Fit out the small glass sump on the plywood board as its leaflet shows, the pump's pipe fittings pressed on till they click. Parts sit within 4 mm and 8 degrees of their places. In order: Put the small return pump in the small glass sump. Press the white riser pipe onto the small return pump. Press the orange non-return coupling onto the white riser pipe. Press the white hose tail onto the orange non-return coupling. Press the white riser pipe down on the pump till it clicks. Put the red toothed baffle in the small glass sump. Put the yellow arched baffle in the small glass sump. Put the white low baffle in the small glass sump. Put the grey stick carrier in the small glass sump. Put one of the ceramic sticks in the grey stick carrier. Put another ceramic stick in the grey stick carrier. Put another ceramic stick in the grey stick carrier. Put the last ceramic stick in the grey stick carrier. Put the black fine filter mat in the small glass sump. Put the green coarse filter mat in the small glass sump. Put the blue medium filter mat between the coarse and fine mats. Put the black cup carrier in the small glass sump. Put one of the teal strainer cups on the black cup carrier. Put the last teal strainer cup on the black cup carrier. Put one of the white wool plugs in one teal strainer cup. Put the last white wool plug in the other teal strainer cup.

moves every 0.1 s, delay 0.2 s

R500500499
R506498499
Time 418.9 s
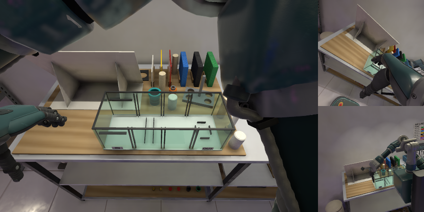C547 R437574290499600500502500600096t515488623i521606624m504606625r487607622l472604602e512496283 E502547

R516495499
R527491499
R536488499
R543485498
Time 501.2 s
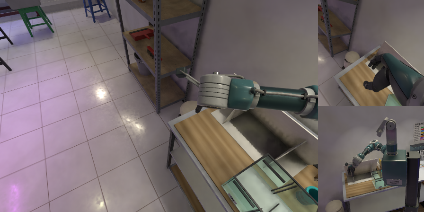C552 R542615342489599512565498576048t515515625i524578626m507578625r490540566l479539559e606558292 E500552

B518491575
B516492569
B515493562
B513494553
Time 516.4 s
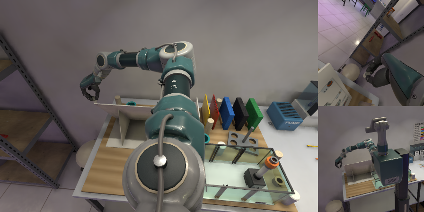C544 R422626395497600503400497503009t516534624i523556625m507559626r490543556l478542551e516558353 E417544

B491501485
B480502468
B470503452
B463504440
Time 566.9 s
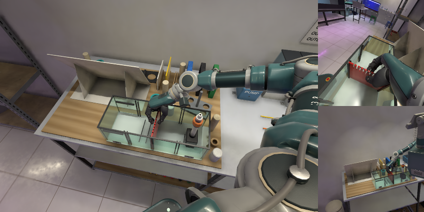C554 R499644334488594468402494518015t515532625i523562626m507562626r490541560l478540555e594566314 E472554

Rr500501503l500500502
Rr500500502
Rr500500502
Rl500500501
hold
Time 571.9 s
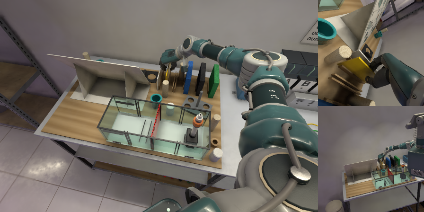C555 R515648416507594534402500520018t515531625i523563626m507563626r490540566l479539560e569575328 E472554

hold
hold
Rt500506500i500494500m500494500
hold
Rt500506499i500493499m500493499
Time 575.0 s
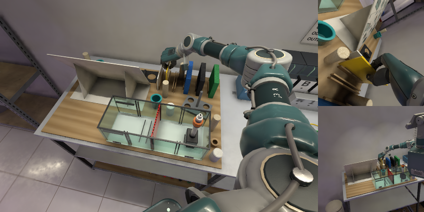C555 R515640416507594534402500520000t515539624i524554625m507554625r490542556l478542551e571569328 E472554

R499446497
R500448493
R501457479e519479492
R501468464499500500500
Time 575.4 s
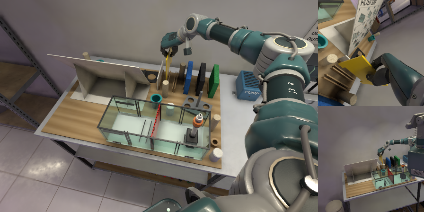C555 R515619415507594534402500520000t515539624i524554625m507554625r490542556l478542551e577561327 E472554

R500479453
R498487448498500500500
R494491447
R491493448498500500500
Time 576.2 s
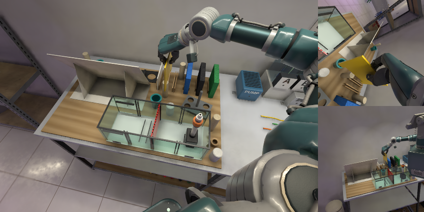C554 R510606377507595531402500521000t515539624i524554625m507554625r490542556l478542551e597554312 E472554

R472493455
R469493457e493496506
R466493460498500500500e487494512
R463492462
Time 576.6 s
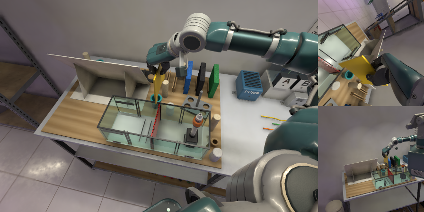C554 R499603359507595530402500521000t515539624i524554625m507554625r490542556l478542551e596554313 E472554

R460495465498500500500
R459498468
R463505473
R470512479
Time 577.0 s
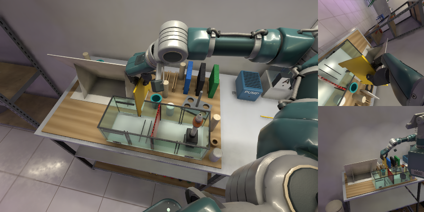C554 R485601346507596528402501521000t515539624i524554625m507554625r490542556l478542551e589552320 E472554

R480518486e483505511
R490519493e491505505
R496515497500500501500
R498509497
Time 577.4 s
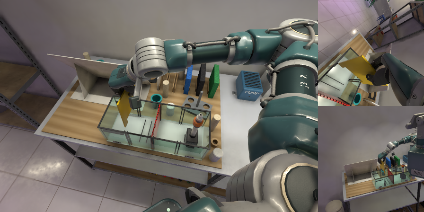C554 R474608339507596528402501521000t515539624i524554625m507554625r490542556l478542551e576554328 E472554

R499504498
R499502498
hold
hold
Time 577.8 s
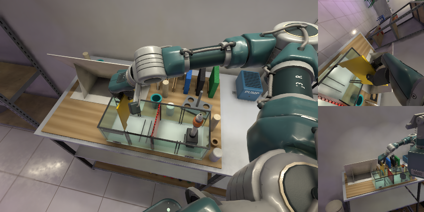C554 R473611339506596527402500521000t515539624i524554625m507554625r490542556l478542551e576556328 E472554

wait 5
R500500499
hold
hold
hold
hold
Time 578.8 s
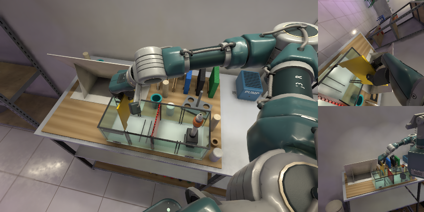C554 R473611339506596527402500521000t515539624i524554625m507554625r490542556l478542551e576556328 E472554

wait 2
R499500499500499501500
R498502500500497502500
R498504500500497502500
R499505499
R500505499
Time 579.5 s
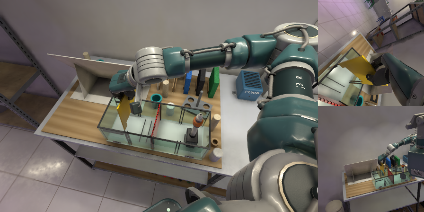C554 R473611339504596527402499519000t515539624i524554625m507554625r490542556l478542551e577556328 E472554

R500505498
R499504499
R500503501
R500503502
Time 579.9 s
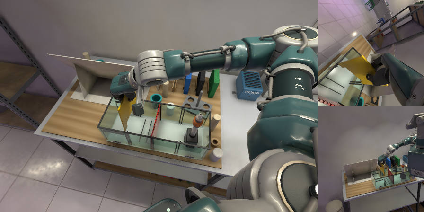C554 R473614339503596527402498518000t515539624i524554625m507554625r490542556l478542551e577558327 E472554

R500504500
R499504498501500500500
R499504497
R499505497501500500500
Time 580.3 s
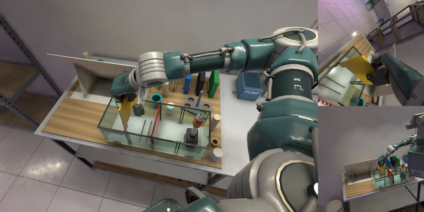C554 R473616340503596527402498518000t515539624i524554625m507554625r490542556l478542551e577558327 E472554

R500505497501500500500
hold
hold
hold
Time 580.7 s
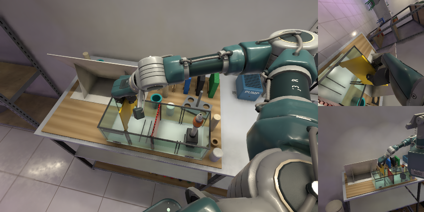C554 R473618339503596529402497518000t515539624i524554625m507554625r490542556l478542551e577559327 E472554

hold
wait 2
R499503497502500500500
R498508496503500500500
R498514494504500499500
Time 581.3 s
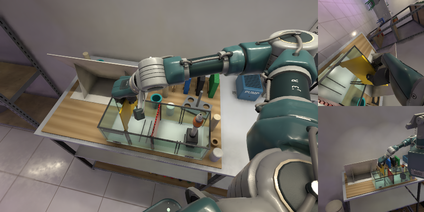C554 R473619340503595530402497518000t515539624i524554625m507554625r490542556l478542551e577560327 E472554

R499518494504500499500
R499523495
R499527497501500500500e496511500
R500533499
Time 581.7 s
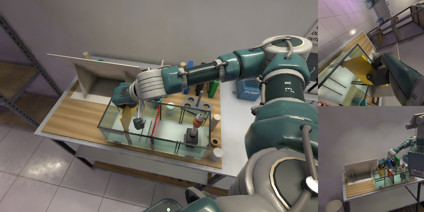C554 R473626338504594534402497518000t515539624i524554625m507554625r490542556l478542551e575564328 E472554

R500536499
R500533498
R499525498
R499517499
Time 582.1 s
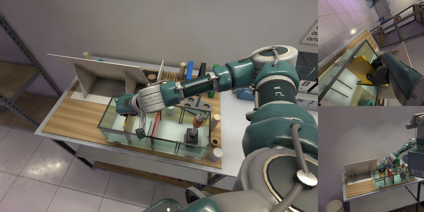C554 R473641338504594534402497518000t515539624i524554625m507554625r490542556l478542551e573571327 E472554

R499513499
R500508499
R500505498
R500502499
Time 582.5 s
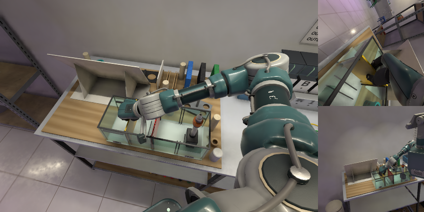C554 R473647338504594534402497518000t515539624i524554625m507554625r490542556l478542551e572575327 E472554

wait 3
Rt501506498i499497499m499497499
Rt500499500i500499500m500499500
Ri500501500m500501500
Rt500499500i500502500m500502500
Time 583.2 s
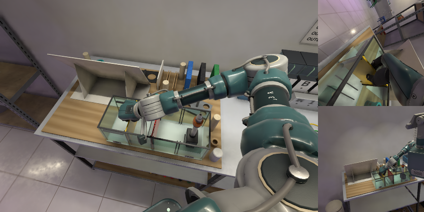C554 R473648338504594534402497518002t516538624i524555625m507554626r490542556l478542551e572575327 E472554

Rt500499500i500503500m500503500
Rt500498500i500503500m500503500
Rt500495500i500505500m500506500r500500503l500499503
Rt500497500r500499504
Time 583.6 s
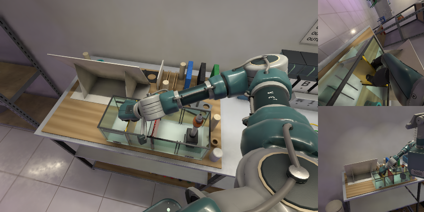C554 R473648338504594534402497518007t515536624i524557625m507557626r490542556l478542551e572575327 E472554

Rt500498500r500498507l501498506
Rl500499504
Rr500500504l500500503
Rr500500502l500500502
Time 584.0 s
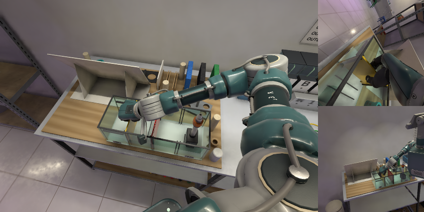C554 R473648338504594534402497518015t515533624i524561625m507562626r490540563l478539556e572575327 E472554

Rr500500502
Rr500500502l501500501
Rl501500501
R499494498
R499484498
R501473500e505482502
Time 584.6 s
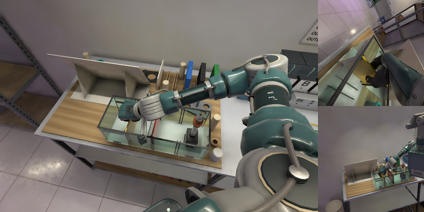C554 R473647338504594534402497518015t515532624i524561625m507562626r490540566l479540559e572575327 E472554

R503464501501500500500
R512463508t500498500i500502500m499501499
R527471518502501499500
R537482529502501499500m500501500
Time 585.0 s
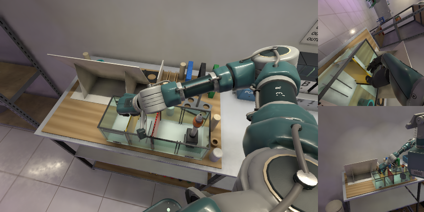C554 R475634340503594535402497518015t515532624i524562625m507562625r490540566l479540559e576567327 E472554

R539492535502501499500
R537498539503501499500
R533499542503500499500
R530500544503500499500
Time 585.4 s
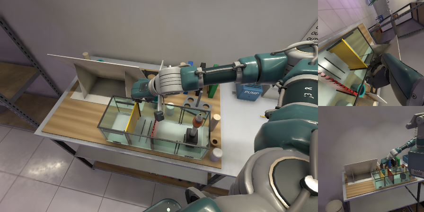C554 R490629355505592538402498519018t515531624i524563625m507563625r490540566l479540559e589561319 E472554

R526500547504501499500
R522500549504501499500e497493503
R517499551504501499500
R511498553504501499500
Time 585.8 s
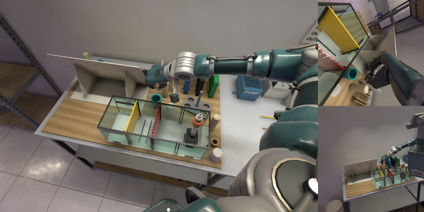C554 R502629375507590542402498519018t515530624i524563625m507563625r490540566l479540559e592558317 E472554

R506500553503500499500
R501501554503500499500
R497504553504501499500
R494509548504501499500
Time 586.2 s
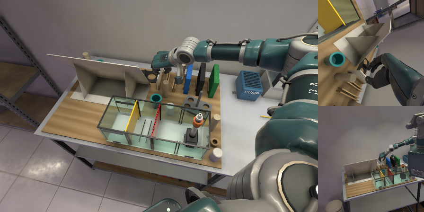C554 R506629395508589545402499520018t515530624i524563625m507563625r490540566l479540559e587557321 E472554

R493517539
R493522526502500499500
R495524513
R498520503
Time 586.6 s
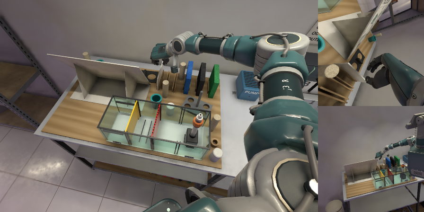C555 R504636416510587548402499521018t515530624i524563625m507563625r490540566l479540559e571564329 E472554

R499514498501500500500
R499507498e496503500
hold
R499500498
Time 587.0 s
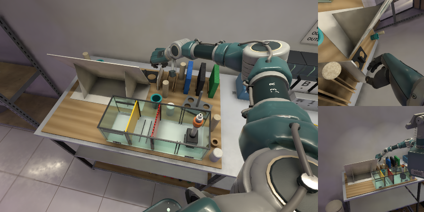C555 R503643417510586549402499521018t515530624i524563625m507563625r490540566l479540559e568567330 E472554

hold
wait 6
R499498497
hold
hold
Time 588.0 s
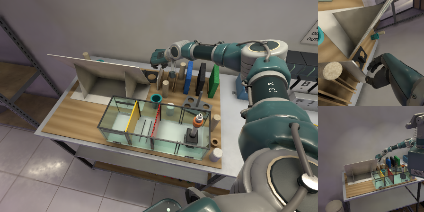C555 R503643417510586549402499521018t515530624i524563625m507563625r490540566l479540559e567567330 E472554

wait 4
R500503497
R501508497500500499500
R500514497
R500517497
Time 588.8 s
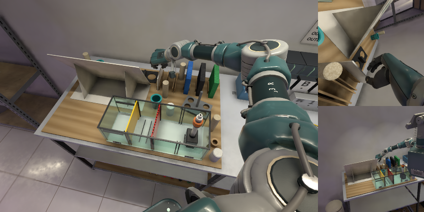C555 R503644417510586549402499521018t515530624i524563625m507563625r490540566l479540559e567568330 E472554

R500516496
R500511497
R499507498
R499504498
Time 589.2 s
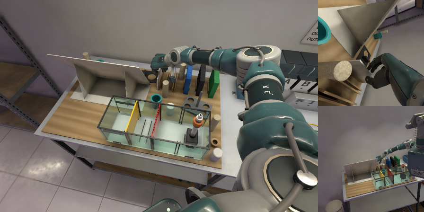C555 R504651416510586549402500521018t515530624i524563625m507563625r490540566l479540559e566572330 E472554

R499501498
hold
hold
Rt500502500i500497500m500497500
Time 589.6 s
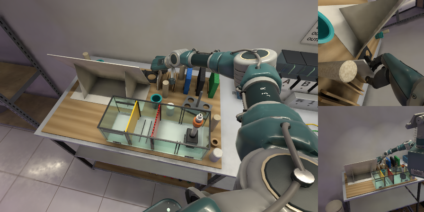C555 R504653417510586549402500521018t515530624i524563625m507563625r490540566l479540559e565573330 E472554

Rt500505500i500495500m500495500
Ri500495500m500495500
Rt500504500i500495500m500495500
Rt500504500i500495500m500495500
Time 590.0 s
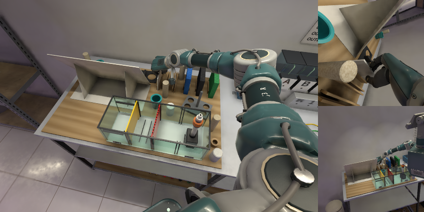C555 R504653417510586549402500521010t515534624i524559625m507559625r490540566l479540559e565573330 E472554

Rt500504500i500495500m500495500
Rt500504500i500494500m500494500
Rt500503499i499498499m500498499
Rt501509497i499497498m499497498r500500498l500500499
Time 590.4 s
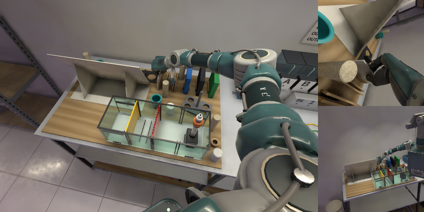C555 R504653417510586549402500521003t515537625i524554626m507554626r490540566l479540559e565573330 E472554

Rt501515494i498495497m499495496r500500497l500500497
Rr500500497
Rt501514495i498493497m499493496r500500497l501501498
Rr500500497l501501498
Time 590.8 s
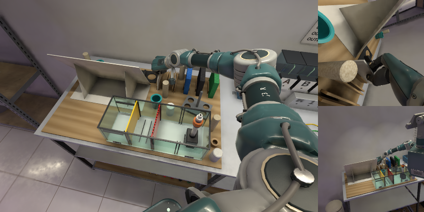C555 R504653417510586549402500521001t515539624i523554625m506554625r490540564l479540557e565573330 E472554

Rl501501498
Rm500493497r500500497l500500498
R499497498
R499492498r500501497l500500498
R499485497
R500475497
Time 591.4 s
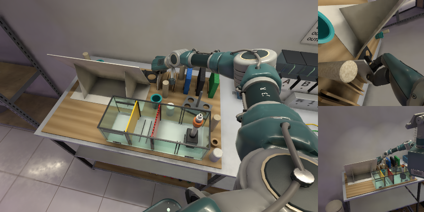C555 R504653417510586549402500521000t515539624i523554625m506554625r490540559l479540553e565573330 E472554

R500467497500498500500i499493498r500501498l500501499e508483501
R501459496500493500500
R501454493499488500500
R503456488499484499500
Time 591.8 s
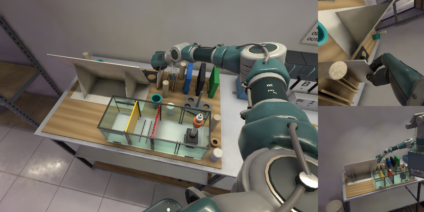C555 R504644416510586549402500520000t515539624i523554625m506554625r490541557l478541552e568568330 E472554

R504460483499483500500
R505465478498482500500
R505468474498483500500
R505473474499485500500e515491492
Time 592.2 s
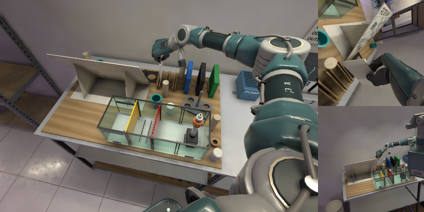C555 R504626412500587550400500499000t515539624i523554626m506554625r490542556l478542551e575563327 E472554

R505479477499488500500
R504484481499492499500
R502489486499495499500
R501493492499497500500
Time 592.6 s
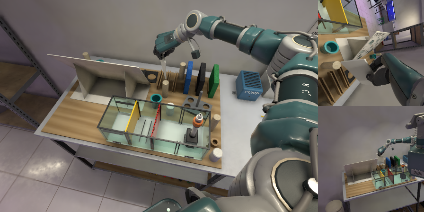C554 R507614402489588547403500476000t515539624i523554626m506554625r490542556l478542551e583559323 E472554

R500497496
hold
hold
hold
